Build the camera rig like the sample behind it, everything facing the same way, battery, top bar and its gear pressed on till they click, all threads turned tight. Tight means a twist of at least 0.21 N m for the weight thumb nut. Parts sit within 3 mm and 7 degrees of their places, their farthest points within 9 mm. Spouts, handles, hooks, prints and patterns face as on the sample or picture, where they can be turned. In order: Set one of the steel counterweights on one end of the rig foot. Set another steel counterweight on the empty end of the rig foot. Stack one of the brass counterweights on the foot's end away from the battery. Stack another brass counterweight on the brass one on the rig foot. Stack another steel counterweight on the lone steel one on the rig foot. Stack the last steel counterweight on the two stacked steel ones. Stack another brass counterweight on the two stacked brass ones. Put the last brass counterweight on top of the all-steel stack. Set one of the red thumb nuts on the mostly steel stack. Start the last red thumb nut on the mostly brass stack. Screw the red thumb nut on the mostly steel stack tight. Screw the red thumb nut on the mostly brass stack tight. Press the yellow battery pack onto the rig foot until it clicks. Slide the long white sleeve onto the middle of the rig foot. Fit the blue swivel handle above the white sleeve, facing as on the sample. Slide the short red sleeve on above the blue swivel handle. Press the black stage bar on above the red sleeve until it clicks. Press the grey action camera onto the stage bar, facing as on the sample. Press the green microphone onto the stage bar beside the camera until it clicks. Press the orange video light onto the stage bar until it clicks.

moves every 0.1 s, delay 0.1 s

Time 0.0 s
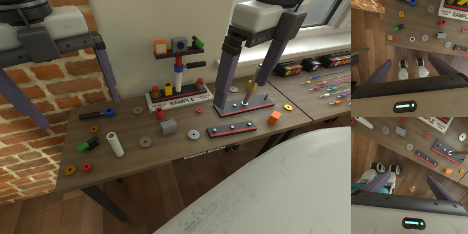C547 R538558322500600500583500556128e609506304 L452559308500600500583500556128e409504247 E466548

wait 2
R501500500500501500500
R502500501500502501500
R503501502500503501500e504503497
R504502503499504502500e505503495
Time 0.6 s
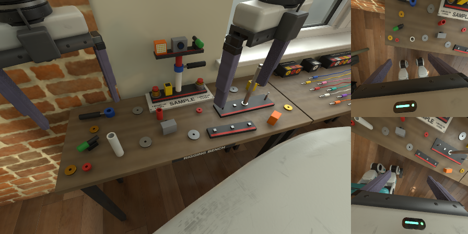C547 R538558322499600500584501555128e610507304 L452559308500600500583500556128e409504247 E466548

R504502503499505502500e506506496
R505502503499506502500e506508497
R506503503499506503500e507511496
R505504503499507504500e508514496
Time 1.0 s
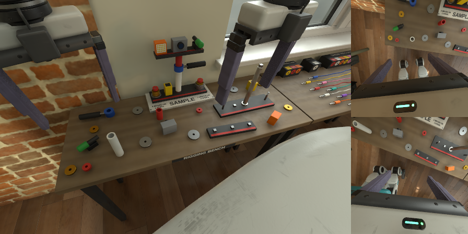C547 R540559323496600499588504548128e612509303 L452559308500600500583500556128e409504247 E466548

R505505503498508504500e507515497
R504506503497508503500e506514498
R502507503497507504500e506515498
R500507502497507504500e506517499
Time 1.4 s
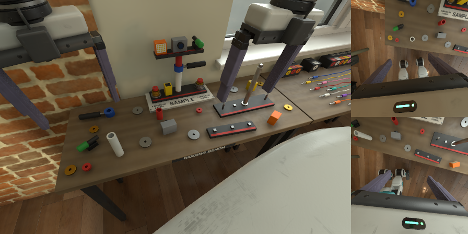C547 R542561324489599496592511537128e616516301 L452559308500600500583500556128e409504247 E466548

R498508502497506504500e503518502
R496509502496506504500e503521503
R494509501496505504500e500522506
R491509500496504504500e498520508
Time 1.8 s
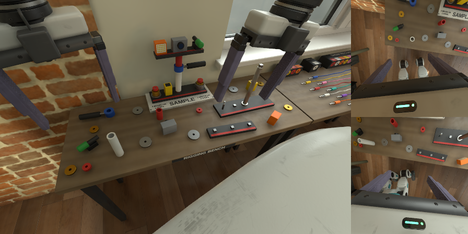C547 R541565325482598492594520527128e617524302 L452559308500600500583500556128e409504247 E466548

R489509500496503504500e495517510
R487508500496502503500e493517511
R485507499497501502500e490515514
R484507499498501501500e487517517
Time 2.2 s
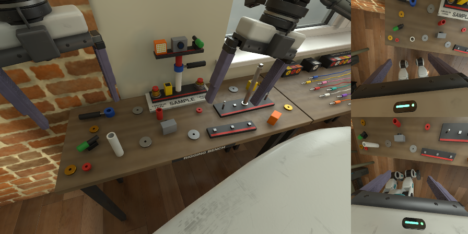C547 R536568325476596487594526522128e615533306 L452559308500600500583500556128e409504247 E466548

R483506499498500500500e485514518
R483504499499499499500e485505517
R483502499500499498500e486496516
R484502499500499497500e485493515 Le501500500
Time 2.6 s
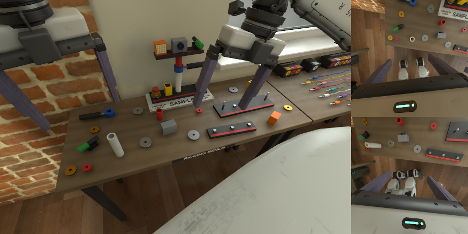C547 R529571325477596484594526521128e609539313 L452560308500600500583500556128e409504247 E466548

R486501500501498497500e485493515
R487501501502498496500e485493513 Le500501500
R489500501503499496500e485491512 Le500500500
R491499502503500495500e485489510
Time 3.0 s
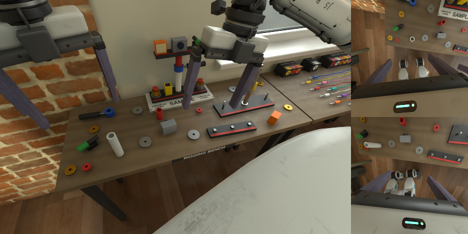C547 R523571325483597485595520524128e602535320 L452559308500600500583500556128e409504247 E466548

R493499502504500495500e486488509
R494498503504500495500e489487507
R496498504504500495500e489487506
R497497504504500495500e490486505
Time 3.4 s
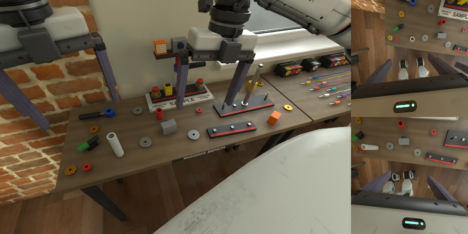C547 R519571326491599492596510525128e596530324 L452559308500600500583500556128e409504247 E466548

R498498504504500496500e492486503
R498498503504500497500e494490502
R499498503503501497500
R500498503502501497500e497492501
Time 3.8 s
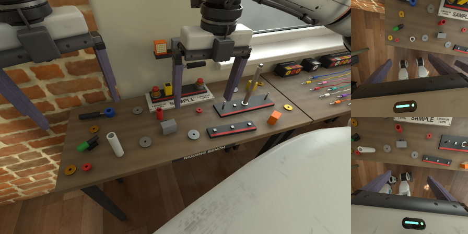C547 R518569328498600498597503525128e592524326 L452559308500600500583500556128e409504247 E466548

R500499503502501498500
R500499501
hold
hold
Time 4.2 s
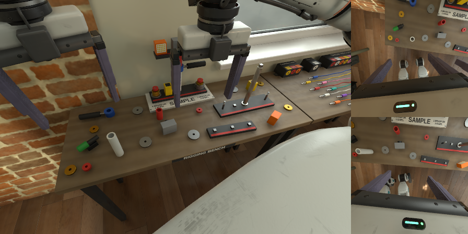C547 R518569328500600500597500524128e590522326 L452559308500600500583500556128e409504247 E466548

hold
B500500496
B500500490
B500500483
B501500476
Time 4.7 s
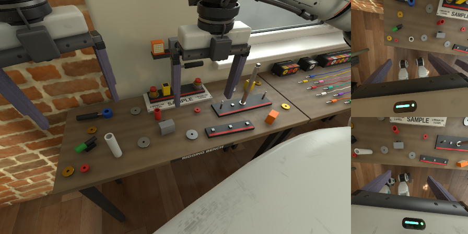C547 R518569328500600500597500524128e590522326 L452559308500600500583500556128e409504246 E466548

B501500470
R501500501 B501500465
L501500500 B501500459
B501500454
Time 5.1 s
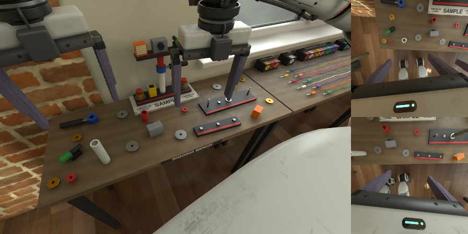C547 R518569328500600500597500524128e589522327 L452559308500600500583500556128e409504246 E466548

B501500448
B501500443
B501500439
L501500501 B501500435
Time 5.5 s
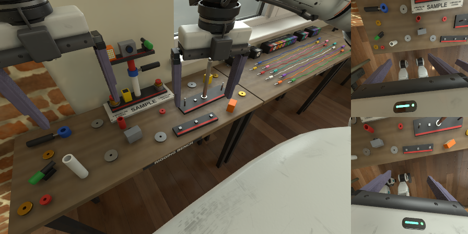C547 R519569329500600500597500524128e588522328 L452559308500600500583500556128e409504245 E466548

B501500431
R501500500 B502500427
B502500424
B502500422
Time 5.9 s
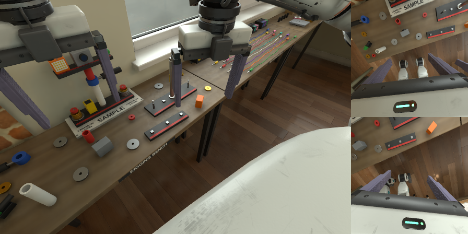C547 R519569329500600500597500524128e588522328 L452559308500600500583500556128e409504244 E466548

B502500420
B502499418
B501499417
B501500417
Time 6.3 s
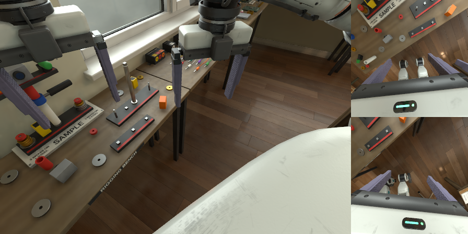C547 R519569329500600500597500524128e591522326 L452559308500600500583500556128e410504248 E466548

B502500417
B502500417
R500500500 B502500418
B501500419
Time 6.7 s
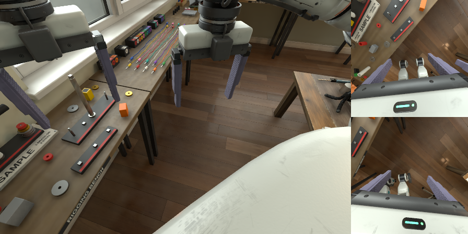C547 R519569328500600500597500524128e588522328 L452559308500600500583500556128e409504244 E466548

B501500421
B502500424
B502500426
B502500429
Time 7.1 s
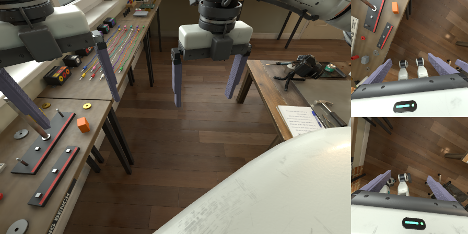C547 R519569328500600500597500524128e588522328 L452559308500600500583500556128e409504245 E466548

B501500433
B501500438
B501500442
R499500500 B501500447
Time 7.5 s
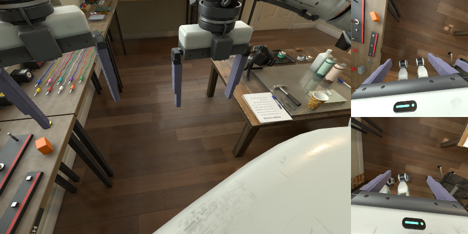C547 R519569328500600500597500524128e591522326 L452559308500600500583500556128e410504248 E466548

B501500452
B501500457
L499500499 B501500462
B501500468
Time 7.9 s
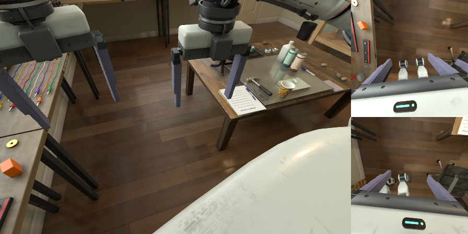C547 R518569328500600500597500524128e589522327 L452559308500600500583500556128e409504246 E466548

B501500475
B500500481
R499500500 B500500487
L499500500 B500500494
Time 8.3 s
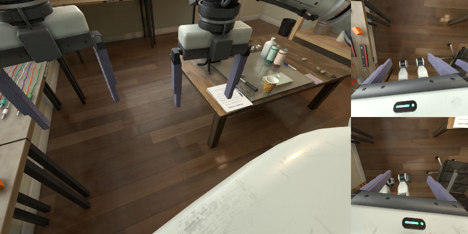C547 R519569328500600500597500524128e591522326 L452559308500600500583500556128e410504247 E466548

L499500500
hold
hold
R500500500
hold
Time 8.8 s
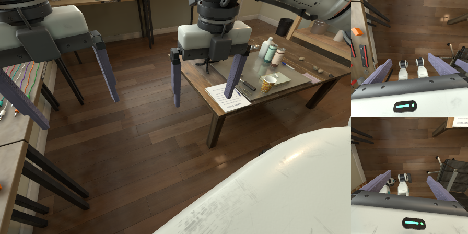C547 R518569328500600500597500524128e591522326 L452559308500600500583500556128e409504247 E466548

hold
B501500500
B506500500
B515500500
B526500500
B536500501
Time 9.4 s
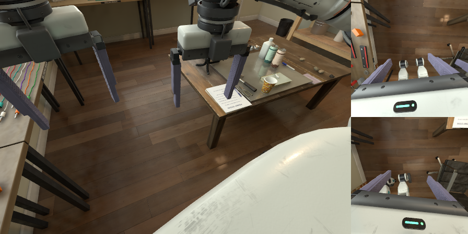C547 R518569329500600500597500524128e590522326 L452559308500600500583500556128e409504248 E466547

B545500501
B552500500
B558500500
B563500501
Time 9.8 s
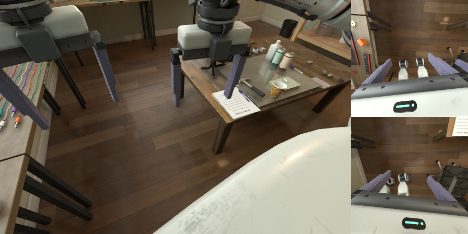C547 R518569329500600500597500524128e589522329 L452559308500600500583500556128e408504250 E466547

B565500501
B566500501
B566500500
B564500500
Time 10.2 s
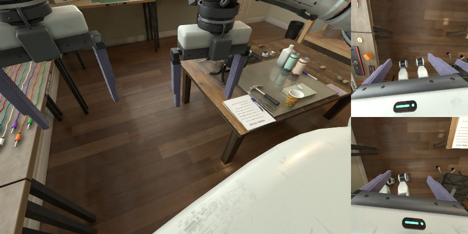C547 R518569328500600500597500524128e590522326 L452559308500600500583500556128e409504247 E466548

B559500501
B554500501
B547500500
B539500500
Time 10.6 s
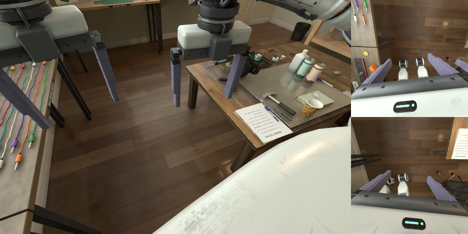C547 R518569328500600500597500524128e591522326 L452559308500600500583500556128e410504247 E466548

B530500501
B521500500
B510500500
B503500502
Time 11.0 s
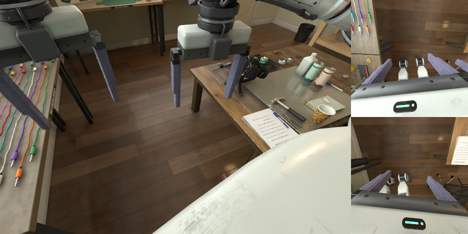C547 R518569328500600500597500524128e591522326 L452559308500600500583500556128e410504247 E466548

B500500508
B501500515
B503500523
L499500500 B505500531
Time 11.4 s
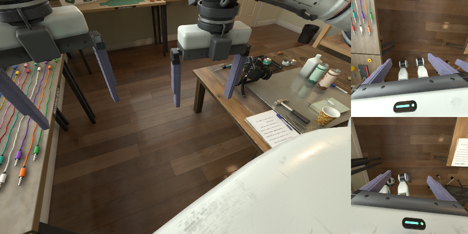C547 R518569328500600500597500524128e590522326 L452559308500600500583500556128e409504247 E466548

R499500500 B506500538
B506500545
B507501551
B507501557
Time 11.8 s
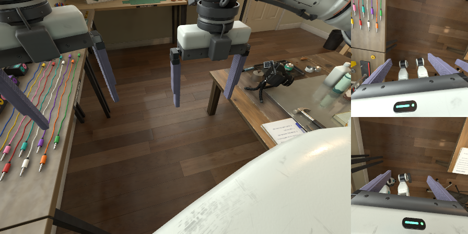C547 R518569328500600500597500524128e588522328 L452559308500600500583500556128e409504245 E466548

R499500500 L499500500 B508500562
B509500567
B509501571
L499501499 B509501574
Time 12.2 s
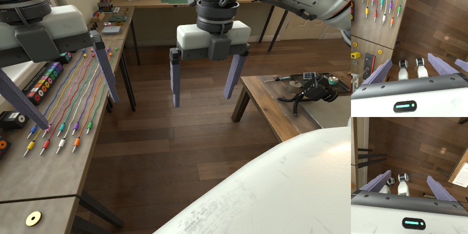C547 R518569328500600500597500524128e587522329 L452559308500600500583500556128e408504245 E466548

L499500499 B510501577
B511501580
B511501582
R499500500 B510500582
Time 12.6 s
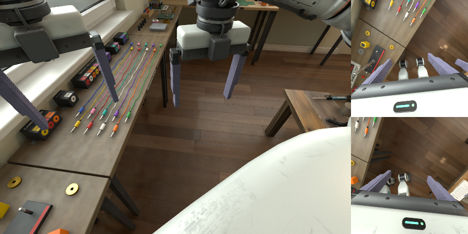C547 R518569328500600500597500524128e590522326 L452559308500600500583500556128e409504247 E466548

L500500499 B510500582
B510501581
B510501580
B510501578
